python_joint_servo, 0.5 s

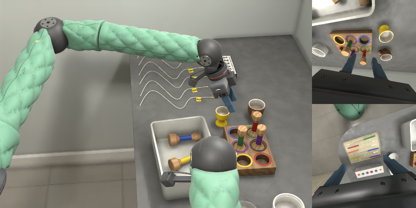R joints 110 21 -85 106 -69 96 -94, 635 93 299, 0 0 -100, 0 100 0, 110. L joints -47 103 49 97 97 -63 4, 785 633 161, 43 -11 -90, 23 97 -1, 46. Torso joints 520. Camera 528 -444 1131, 1 74 -67, 100 -2 -1
right.servo_j([1.913, 0.370, -1.490, 1.841, -1.213, 1.675, -1.639])
right.gripper.move(0.110)
left.servo_j([-0.829, 1.802, 0.854, 1.695, 1.699, -1.095, 0.068])
left.gripper.move(0.046)
torso.move(0.520)

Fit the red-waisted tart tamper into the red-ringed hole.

right.servo_j([1.915, 0.370, -1.488, 1.842, -1.211, 1.676, -1.637])
left.servo_j([-0.836, 1.878, 0.784, 1.620, 1.766, -0.957, 0.003])
